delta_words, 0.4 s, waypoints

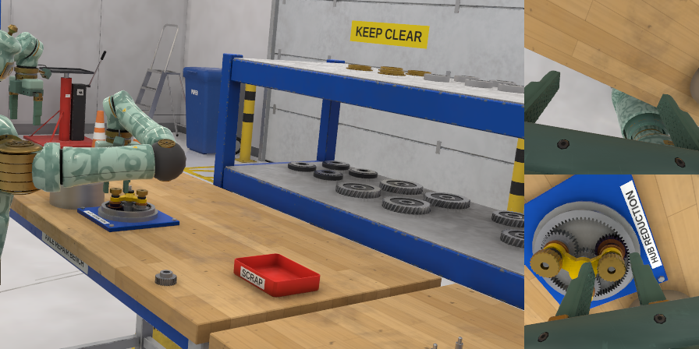R -341 450 1922, -1 100 -1, -91 -1 -40, 40. L -682 339 2258, -1 100 0, 77 1 -64, 110. Base. Camera 537, 2 19 98, 100 -9 0

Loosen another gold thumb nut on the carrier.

R left 1 near 1 tipaway 0 close 40 B500500500
